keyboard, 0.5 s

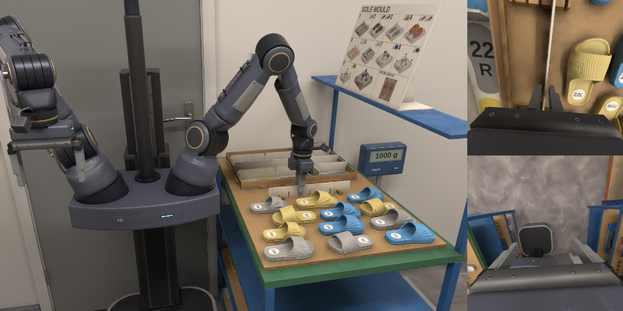R -389 336 735, 0 100 0, -98 0 -18, 110. L 235 598 1216, -1 100 0, 19 0 -98, 14. Base. Camera 642, 0 36 93, 100 0 0

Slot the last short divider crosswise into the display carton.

L> d1 r10 l1 x11
